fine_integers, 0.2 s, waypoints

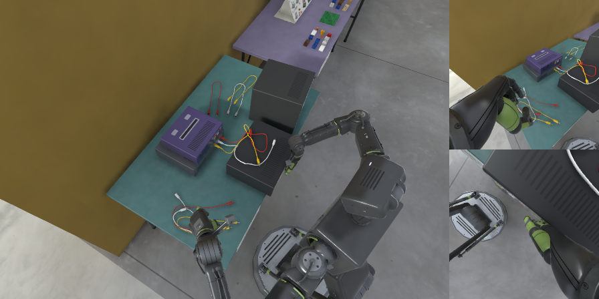R 295 -224 108, -75 -20 -63, 61 16 -78, 29, tips 55 104 75, 26 142 99, 5 155 101, -17 142 101, -40 122 85. L 377 334 419, 1 -42 -91, -100 0 -1, 11, tips 18 -28 106, 17 -66 108, 7 -43 74, -10 -40 66, -21 -40 59. Base. Camera 138 497 1391, 37 -36 -86, -70 -71 0
29549,-22430,10776,-14878,-19332,9306,2937,5499,10380,7451,2628,14167,9943,496,15468,10075,-1747,14250,10072,-3961,12243,8537,37682,33388,41950,19791,-19853,4476,1132,1766,-2823,10633,1741,-6577,10759,651,-4332,7405,-1003,-3983,6627,-2103,-3952,5899,0,0,0

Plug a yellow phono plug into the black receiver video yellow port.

30669,-22071,11177,-15019,-19594,9077,3175,5482,10383,7457,2647,14362,9630,475,15991,9374,-1782,14547,9639,-3950,12272,8503,37749,33426,41914,19784,-19839,4470,1146,1769,-2833,10630,1725,-6605,10739,650,-4338,7420,-1007,-3983,6624,-2150,-3958,5870,22,6,6
